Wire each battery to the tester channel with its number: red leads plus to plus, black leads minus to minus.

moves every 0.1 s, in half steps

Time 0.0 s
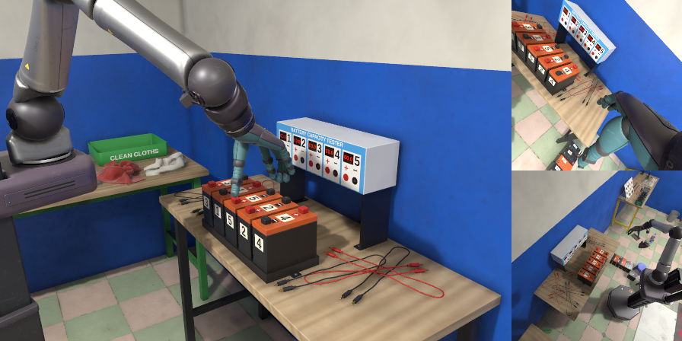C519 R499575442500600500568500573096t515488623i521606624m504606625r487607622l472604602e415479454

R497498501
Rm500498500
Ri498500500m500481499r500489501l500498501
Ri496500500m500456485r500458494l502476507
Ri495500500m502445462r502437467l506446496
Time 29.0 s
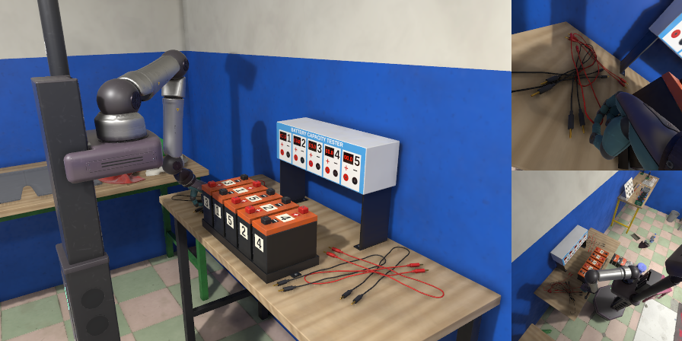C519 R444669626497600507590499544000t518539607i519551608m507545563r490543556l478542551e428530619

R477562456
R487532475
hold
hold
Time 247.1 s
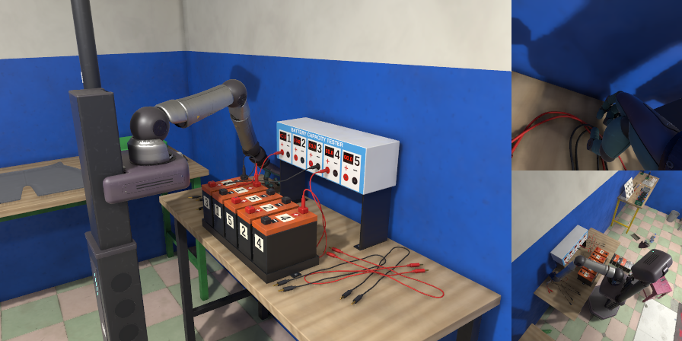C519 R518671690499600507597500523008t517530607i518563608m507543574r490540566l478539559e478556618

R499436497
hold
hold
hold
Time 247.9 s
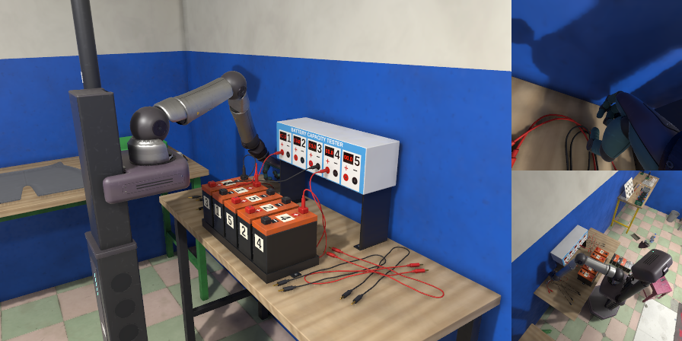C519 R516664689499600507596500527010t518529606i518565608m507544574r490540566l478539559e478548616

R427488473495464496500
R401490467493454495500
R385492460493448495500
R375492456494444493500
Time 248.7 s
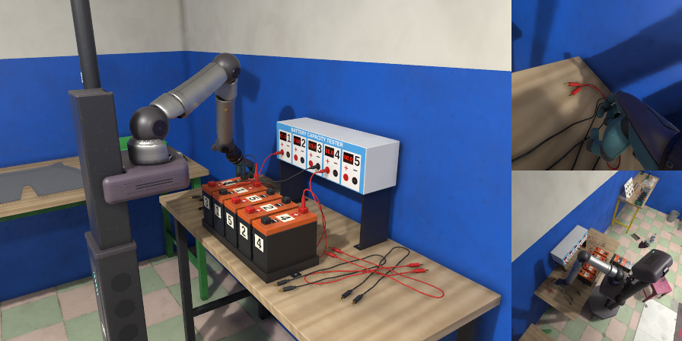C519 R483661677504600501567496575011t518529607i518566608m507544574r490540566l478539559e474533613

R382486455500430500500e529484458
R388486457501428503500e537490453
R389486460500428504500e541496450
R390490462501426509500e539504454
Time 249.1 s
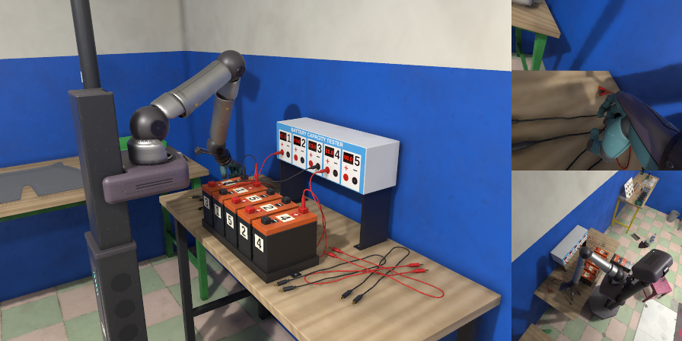C519 R468659671503600502538497592011t518529607i518566608m507544574r490540566l478539559e478531607

R394494464500426511500e542512453
R401500467499428513500e541520461
R412508472497434512500e537528470
R431512477496446509500e530532480
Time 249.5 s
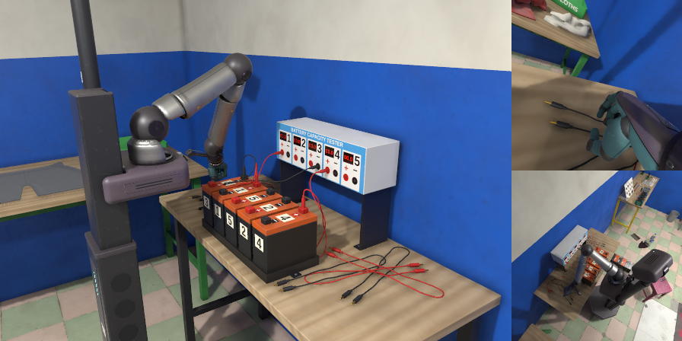C519 R452659666497600501501499600011t518529607i518566608m507544574r490540566l478539559e484533601

R450516485497458507500e525532487
R472512490498472504500
R484508496
hold
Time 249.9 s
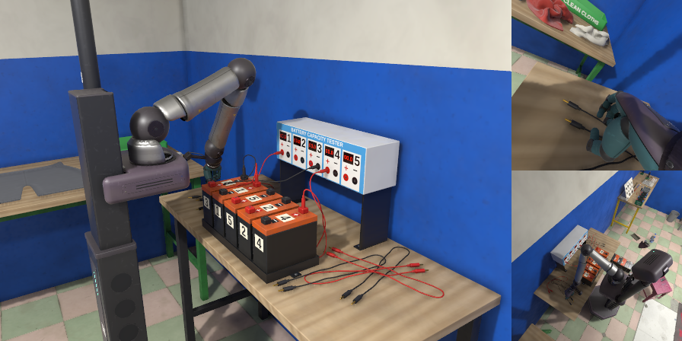C519 R446662665494600499482500598011t518529607i518566608m507544574r490540566l478539559e487537600

hold
R499500497
hold
hold
R491518496500496500500
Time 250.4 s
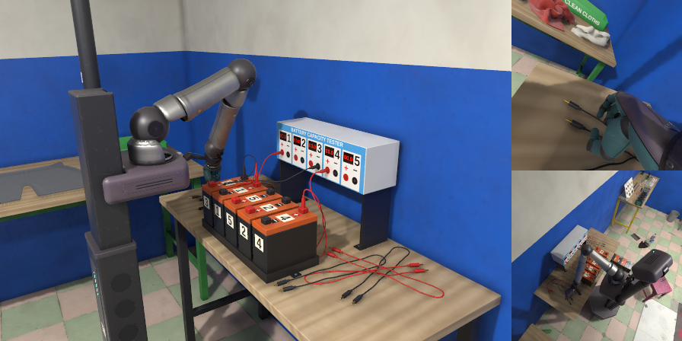C519 R445662665494600499481500598011t518529607i518566608m507544574r490540566l478539559e487537600

R483538495500492500500
R478564495500490500500
R478576495500490500500
R483572495
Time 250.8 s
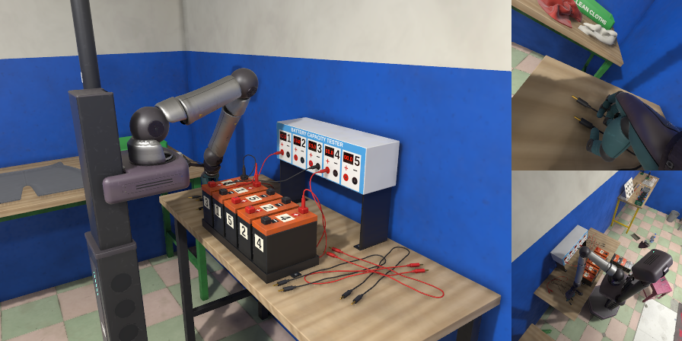C519 R442671664494600498476500597011t518529607i518566608m507544574r490540566l478539559e489545602

R489556495
R493534495
hold
R499506497
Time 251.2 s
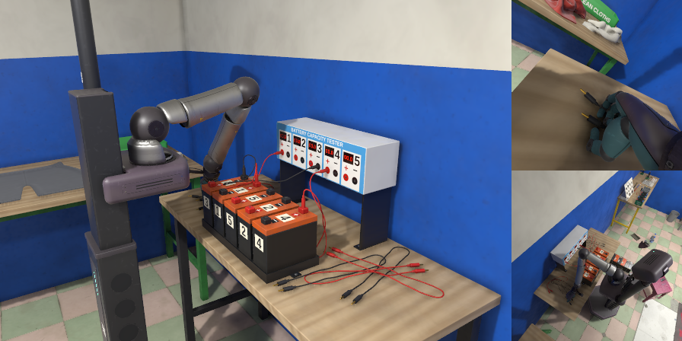C519 R441677664494600498475500597011t517529606i518566607m507544574r490540566l478539559e490552604

hold
hold
Rt500505500i500496500
R499502497
R499500497
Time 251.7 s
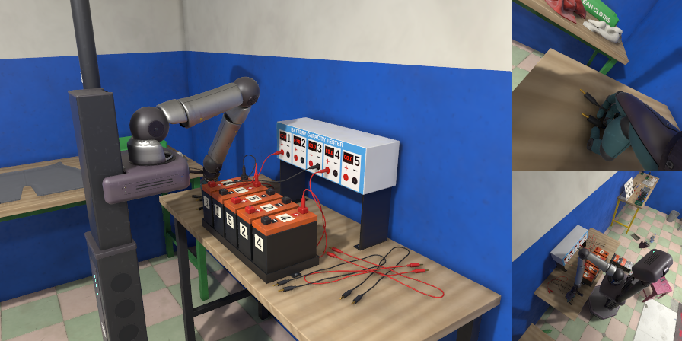C519 R441677664494600498475500597007t517531606i518563607m507544574r490540566l478539559e490552604

Ri500496501
Ri500496501
Rt500501501i500496501
R500500496t500502500i501495500
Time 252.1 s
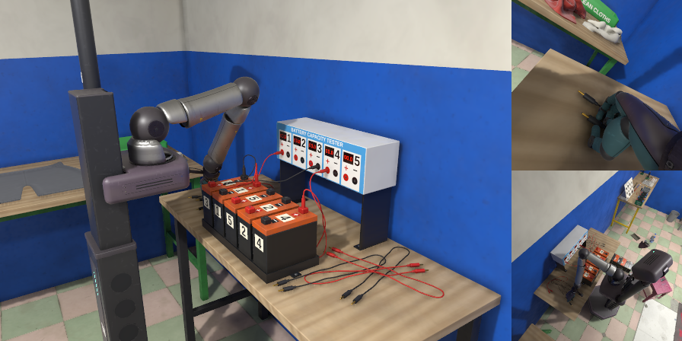C519 R441677664494600499475500597003t517534606i518559608m507544574r490540566l478539559e490552604

Rt500503500i501495500
R500500496t501503498i501496498
Rt501512493i502488493m500500497r500501498l501500498
Rt503521486i504481486r500500497
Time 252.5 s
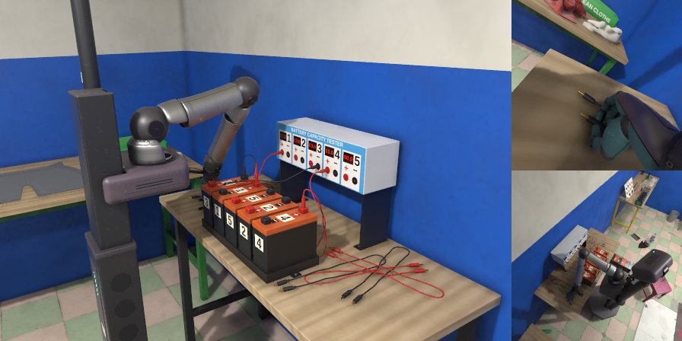C519 R441677664494600498475500597000t518535606i519557607m507544574r490540565l479539559e490552604

Rt503522485i505480485m500500497r500500497l501500497
Rt503523485i505478484m500500497r500500497
Rt503522486m500500497r500500497l501500498
Rm500500497r500500497l500500498
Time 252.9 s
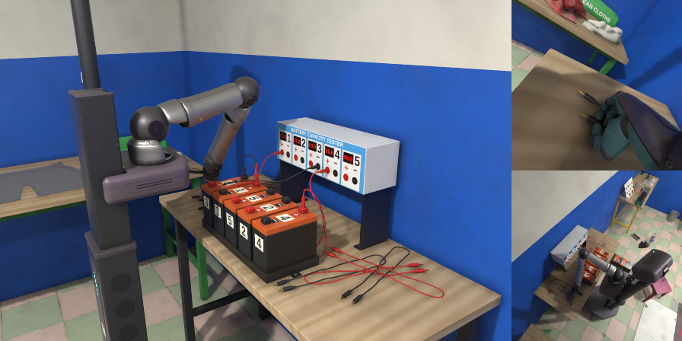C519 R441677664494600498475500597000t517537605i519557607m507544570r490540562l479539556e490552604

R501500498m500500497r500500497l500500498
hold
Rm500500497r500501497l500501498
hold
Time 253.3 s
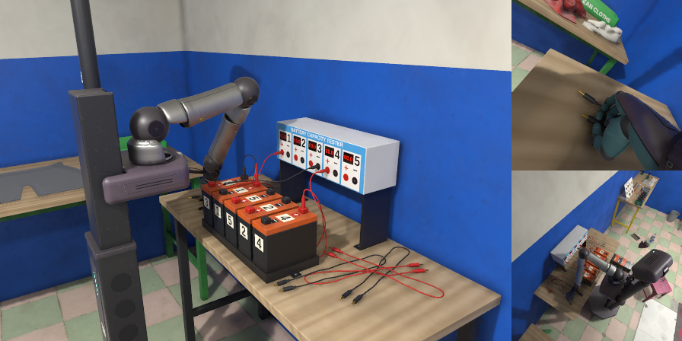C519 R441677664494600498475500597000t517537605i519557607m507544566r490541558l479540553e490552604

Rm500500497l500501498
hold
Rm500501498r500501499l500501499
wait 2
R499490497r499501499
R499478497
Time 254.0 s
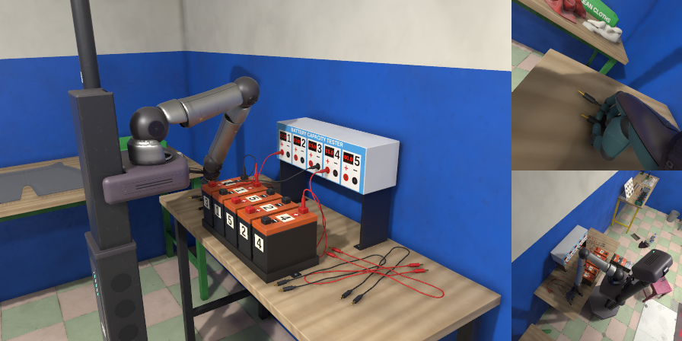C519 R442676664494600498475500597000t517537605i519557607m507545563r490542556l478542551e490552604

R502454496502506501500
R504432495501516503500
R520412493503532503500
R535404489502550505500
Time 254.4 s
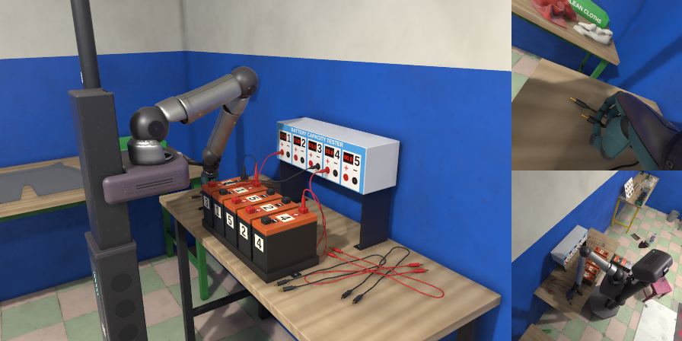C519 R443666664492600500485499599000t517537605i519557607m507545563r490542556l478542551e488544602

R552404485504562506500
R565410480505570509500
R573416477505572509500
R577420476502574510500e481424448
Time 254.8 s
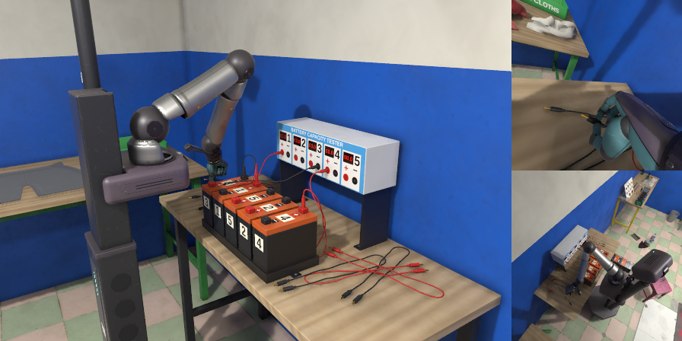C519 R451654662489599505517497599000t517537605i519557607m507545563r490542556l478542551e486530595

R578422474501574509500e471420455
R579424473500574511500e460418461
R576426469500572511500e447414467
R574426468498572510500e436414473
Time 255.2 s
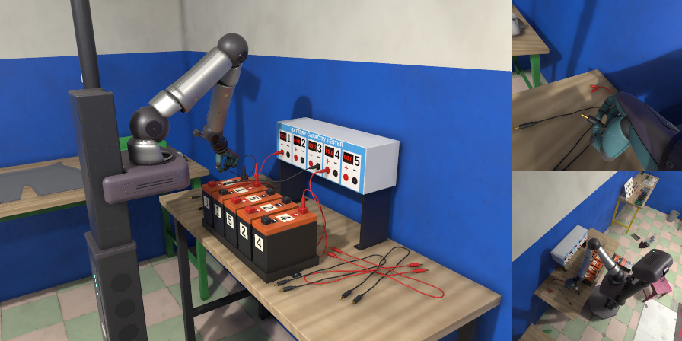C519 R465641658486598511558499582000t517537605i519557607m507545563r490542556l478542551e481517588

R570428467498570510500t504521486i505478482r500501500e427414478
R569430466496568509500e420418484
R564434466496564509500e417426486
R559438468496562509500
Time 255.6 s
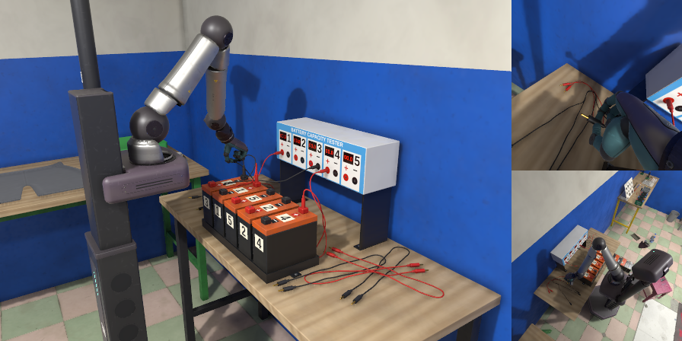C519 R475632654486598513581504559000t517537605i519556607m507545563r490543556l478542551e470505584

R553442468497558512500
R549444466497556512500
R549448466497554512500
R548448464495556511500
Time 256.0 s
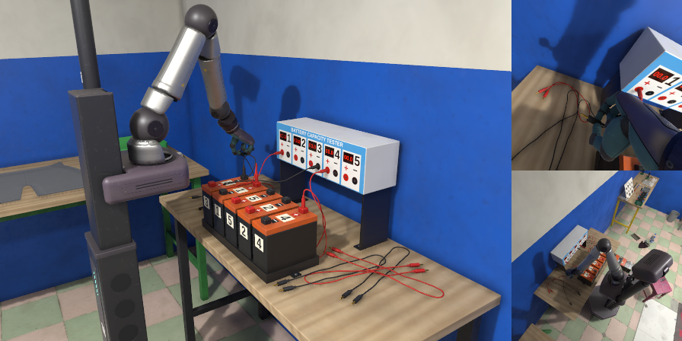C519 R484622649484597517595510528000t517537605i519556607m507545563r490543556l478542551e459497582

R549450460495558513500
R549450456496562516500
R549452451496566516500
R549454447497570518500
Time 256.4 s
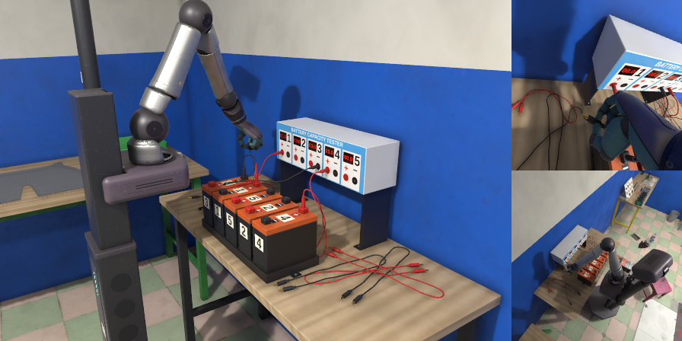C519 R492614643483597520598518495000t517537605i519556607m507545563r490543556l478542551e456493576

R546460441496572520500
R545466439498572521500
R544476436498574521500
R543488434498576521500t503521487
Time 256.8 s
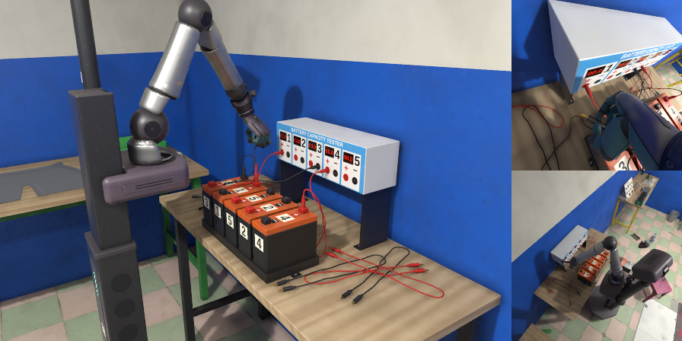C519 R499610635482595525589527463000t517537605i519556607m507545563r490543556l478542551e456492572

R543502434497576518500
R542518435497576516500
R543534444498570514500
R542546457500564511500
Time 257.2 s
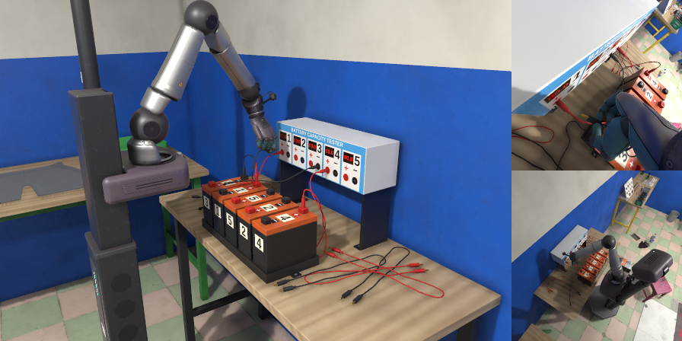C519 R507612625485594531561534428000t517537605i519556607m507545563r490543556l478542551e460494571

R541552474499548508500
R536548487500532504500
R527534498499518502500
R517520501
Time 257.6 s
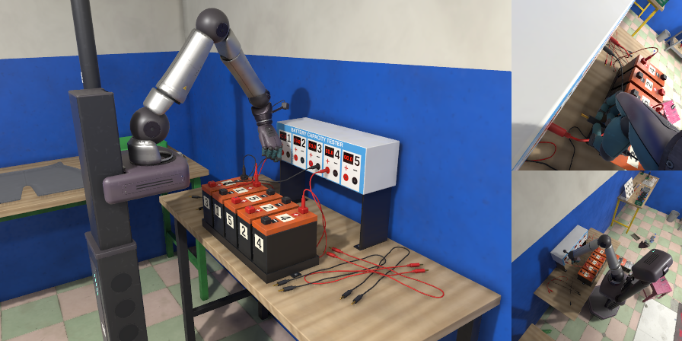C519 R512619624488593533546535418000t517537605i519556607m507545563r490543556l478542551e468500574

hold
R503504499500500500500
hold
hold
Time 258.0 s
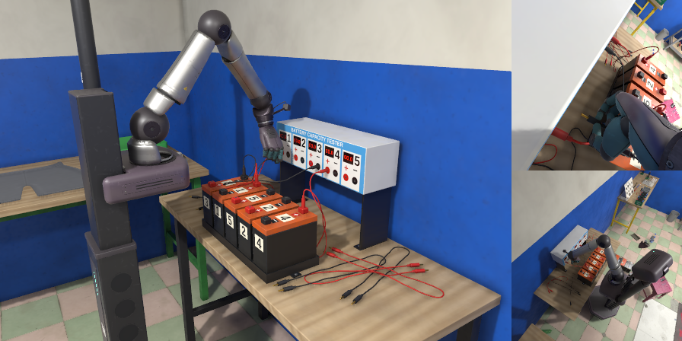C519 R513620624488594533545535418000t517537605i519556607m507545563r490543556l478542551e469501575

hold
R508494508
R518492514500502500500
R526492520
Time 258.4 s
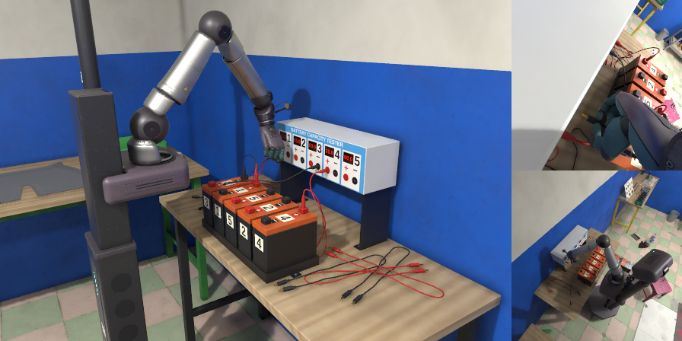C519 R515620625488594533545535418000t517537605i519556607m507545563r490543556l478542551e470501575

R530494521
R527496518t504521488i505477481
R522498514
R517498507
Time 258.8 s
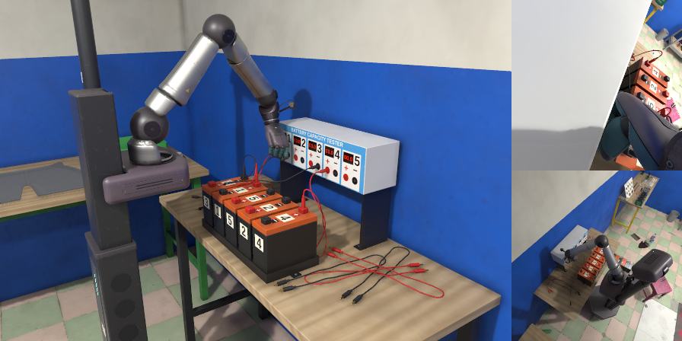C519 R519619628488594533544535417000t517537605i519556607m507545563r490543556l478542551e472504577

hold
R504498500
hold
hold
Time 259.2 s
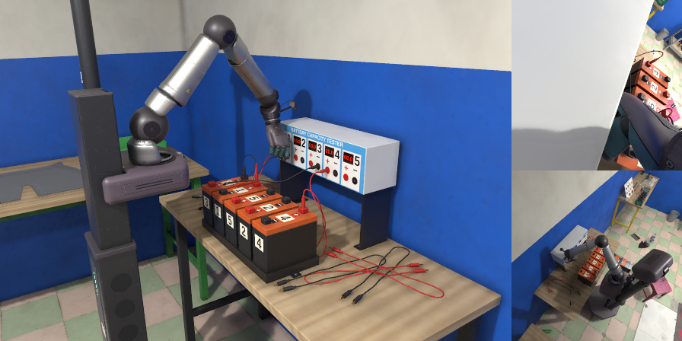C519 R520619628488594533544535417000t517537605i519556607m507545563r490543556l478542551e473504577

R495498496
R490498493
R488496493
hold
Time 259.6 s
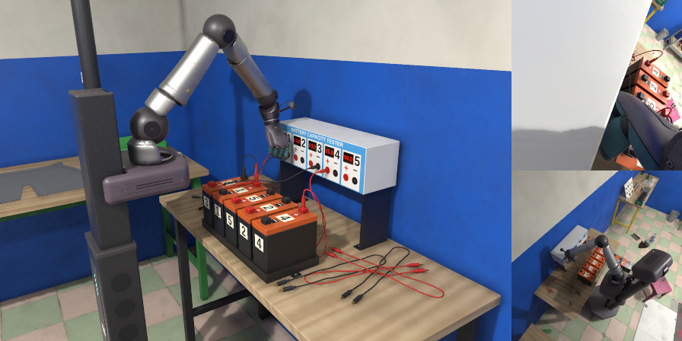C519 R519619628488594533544535417000t517537605i519556607m507545563r490543556l478542551e472504577

R495494496
R501494498
R506496502
R509498504
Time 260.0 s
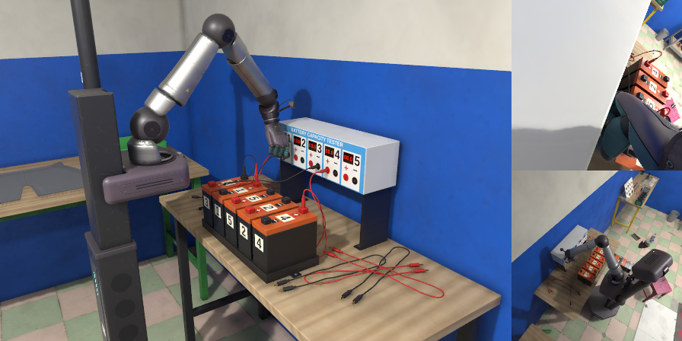C519 R519619628488594533544535417000t517537605i519556607m507545563r490543556l478542551e472504576

R507498503
R506498502
hold
hold
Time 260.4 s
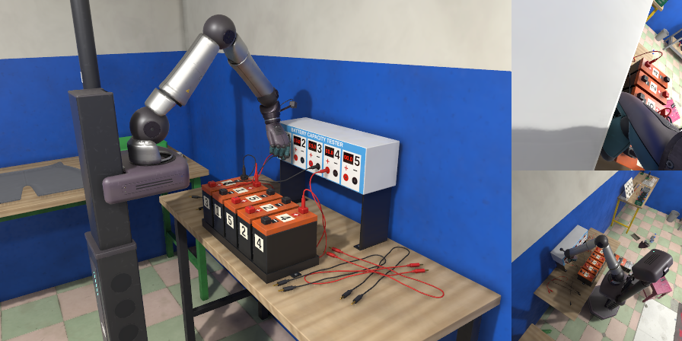C519 R519619629488594533544535417000t517537605i519556607m507545563r490543556l478542551e473504577

hold
R495498496
R491498492
R489500491
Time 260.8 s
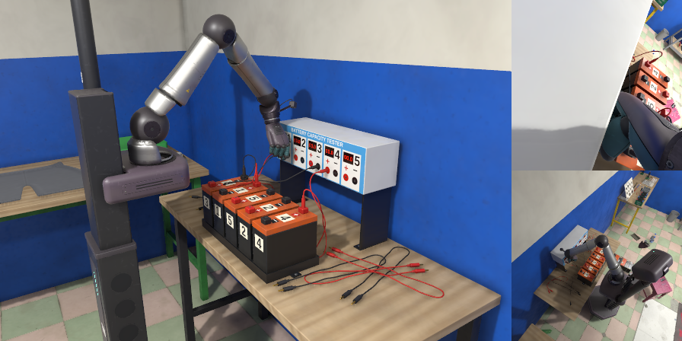C519 R519619628488594533544535417000t517537605i519556607m507545563r490543556l478542551e472504577

R491504492
R496506494
R501506498
R506504500
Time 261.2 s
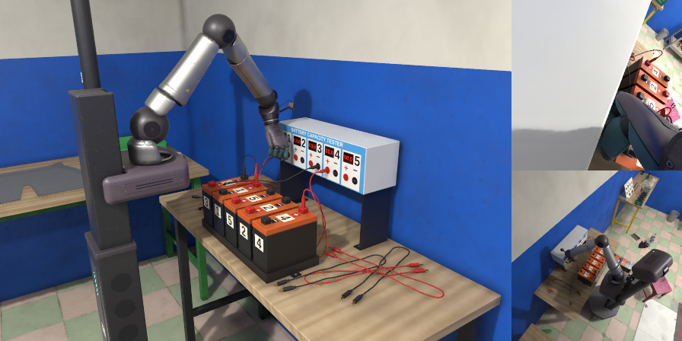C519 R519620628488594533544535417000t517537605i519556607m507545563r490543556l478542551e472504576

R509502504
R509500504
hold
hold
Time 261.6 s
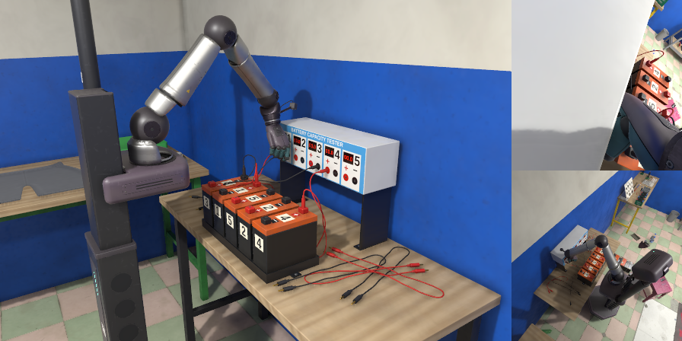C519 R520620629488594533544535417000t517537605i519556607m507545563r490543556l478542551e473505577

hold
R497498497
R491498492
R488496493
hold
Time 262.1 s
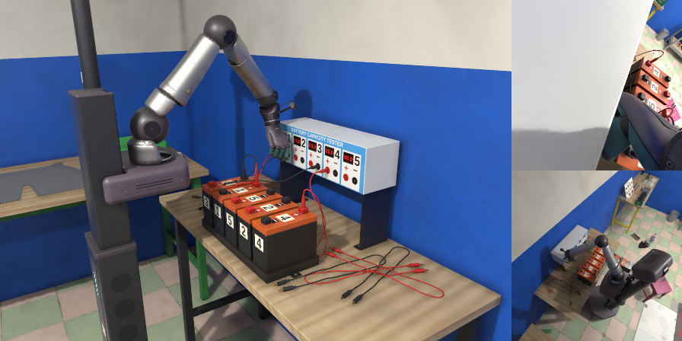C519 R519620628488594533544535417000t517537605i519556607m507545563r490543556l478542551e473504577

R494494500
R499494502
R504496506
R508496506
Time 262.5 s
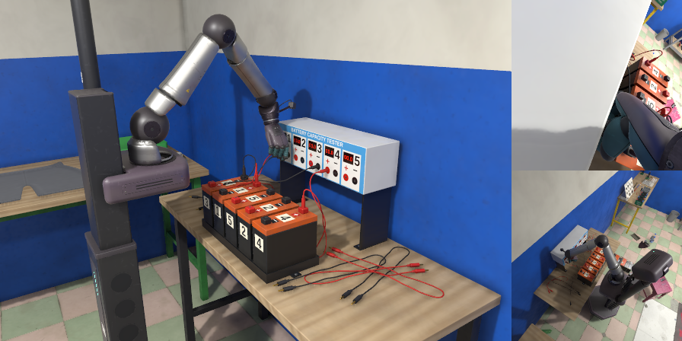C519 R518619628488594533544535417000t517537605i519556607m507545563r490543556l478542551e472504577

hold
R506498502
Rt505521488i505478480
hold
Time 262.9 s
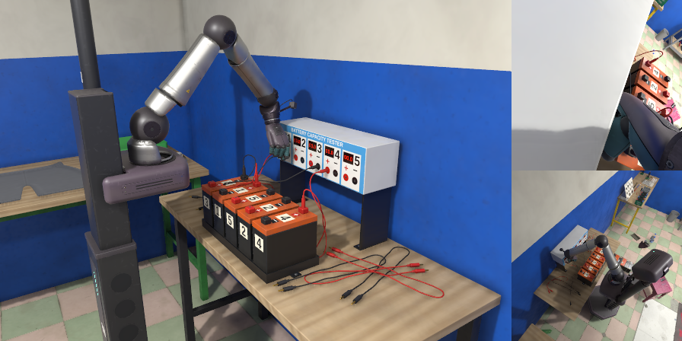C519 R519619629488594533544535417000t517537605i519556607m507545563r490543556l478542551e473505577

hold
R497498497
R491498492
R491498490
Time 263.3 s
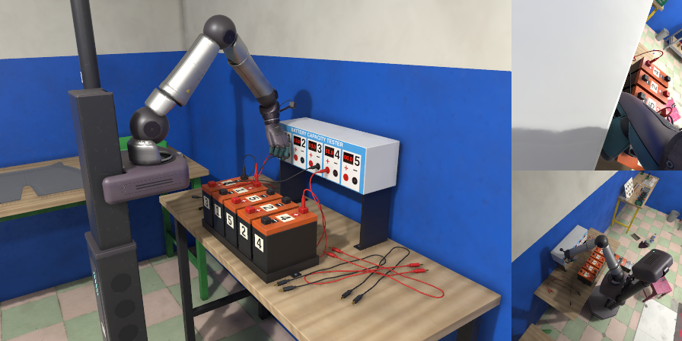C519 R519619629488594533544535417000t518537605i519556607m507545563r490543556l478542551e473504577

R492498488e491492501
R498498490
R503498493
R508498497
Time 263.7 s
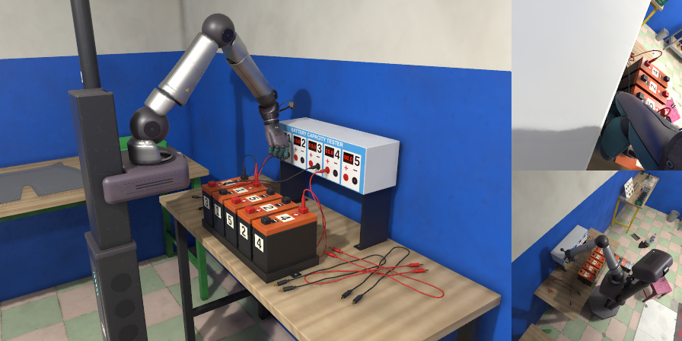C519 R519619628488594533544535417000t518537605i519556607m507545563r490543556l478542551e472503577

R511498500
R510498502
hold
hold
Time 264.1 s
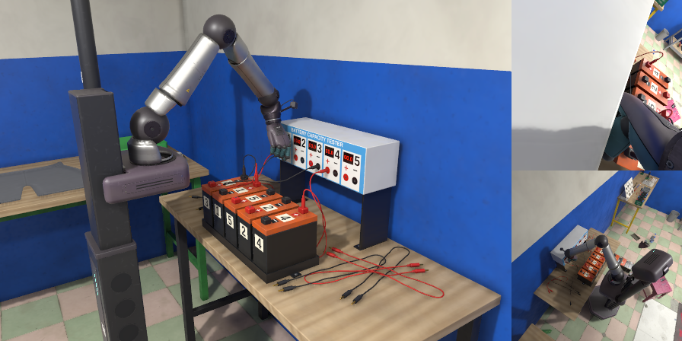C519 R520619628488594533544535417000t518537605i519556607m507545563r490543556l478542551e473504577

hold
hold
R506498502500502500500
R512498507499504502500
R521498513498508504500
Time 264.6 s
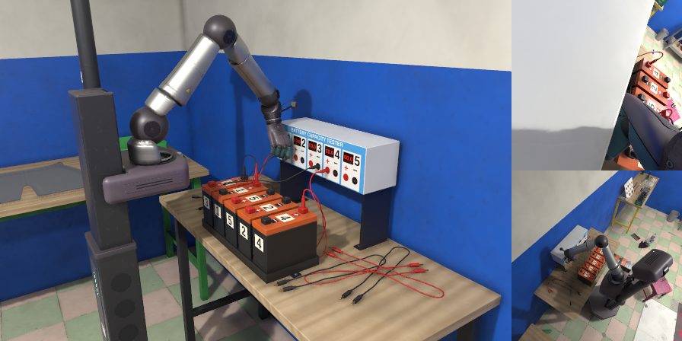C519 R521619629488594533544535417000t518537605i519556607m507545563r490543556l478542551e473505577

R528498516498512506500
R530498517500512506500
R528498516500510504500
R524496515
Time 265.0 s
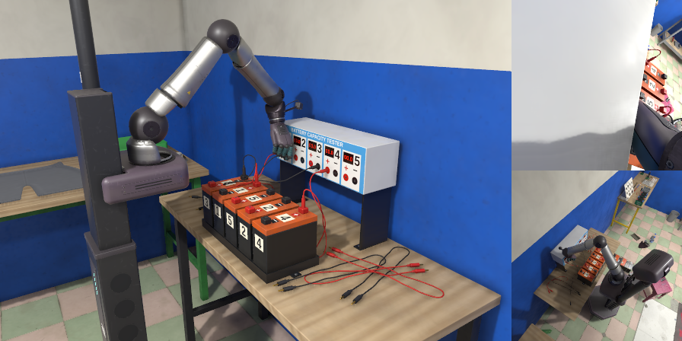C519 R523619630487594533537535414000t515537605i519556607m507545563r490543556l478542551e476508579

Rt506522485i505479484
hold
hold
hold
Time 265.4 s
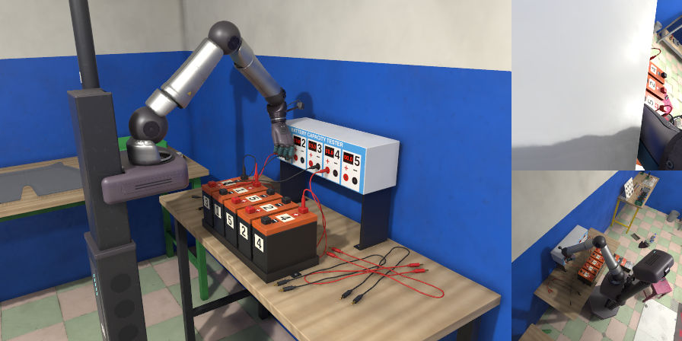C519 R524619631487594533536535414000t514538605i519557608m507545563r490543556l478542551e477509579

R506498502t503512494i502488493
R499498497t500499500i500499500
R496492494t500497501i498502500
R497486492t501496500i496504499
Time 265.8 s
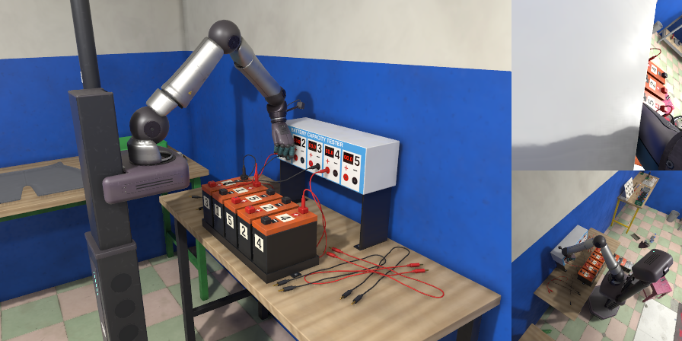C519 R524619631488593533536536414001t513535606i519558608m507545563r490543556l478542551e476508579

R495474487499500502500t501497500i499503499
R495462481i500501499
R492458477
R492462477t501500500i499502500m500499505r500500503l500499503
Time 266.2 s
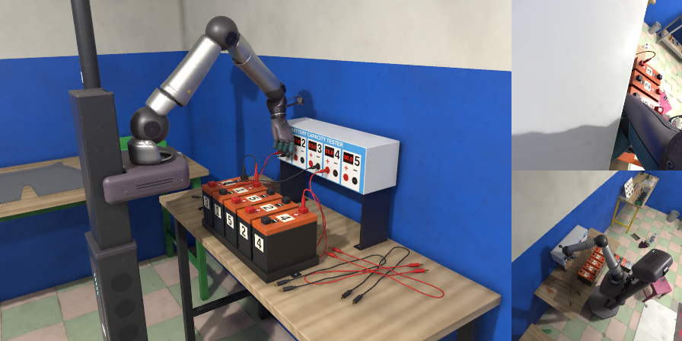C519 R523614628487593533536536414005t514533606i519560607m507545563r490543556l478542551e474505577

R492474483t502500501m500498507r500500504
Rt503500501m500498508r500496505l501497504
Rt502499501m499500506r500498505l501498503
Rm499501505r500500503l501499503
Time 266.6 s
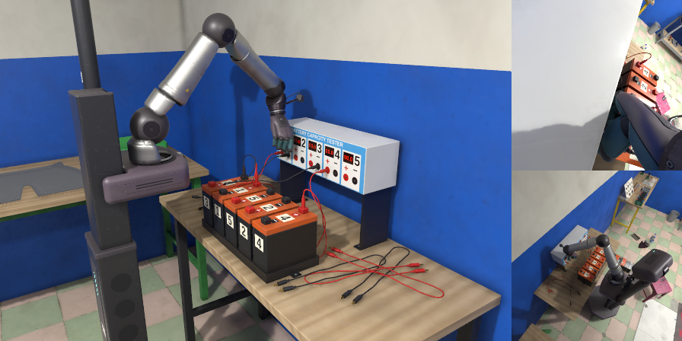C519 R523611627487593533536535414005t517532607i518562607m506543572r490540562l479539556e472503575

R499498497m500500502r500501503
Rm500501502r500500502l500500502
R498496499500498500500t501497499i500503500
R492492503497494497500r500500502l500500502
R483486510494488493500t500497500r500500501
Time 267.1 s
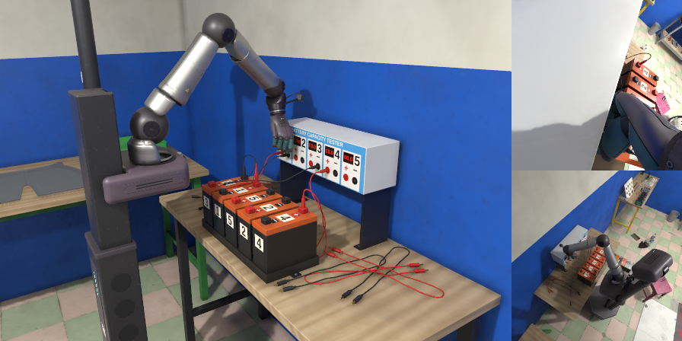C519 R523611627487594533537535414010t518530606i518565607m506544574r490541565l478539559e472503575

R466482523492474488500r500499501
R448480535490462483500
R430482547489448476500
R416486554488440471500
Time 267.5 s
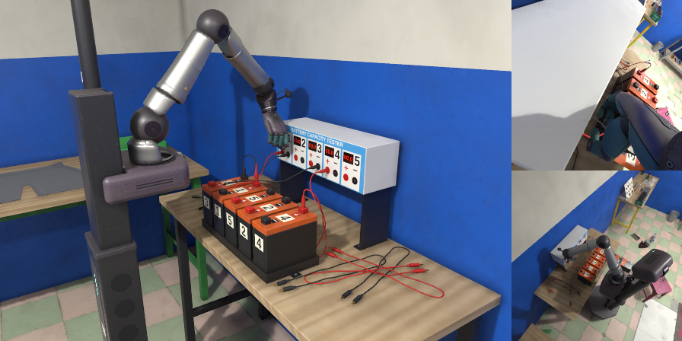C519 R518609630489596527550529418011t517528606i518566608m506544574r490540566l478539560e467500577

R406492558490434467500
R402498556492432466500
R403506555496432468500
R405512551498432469500
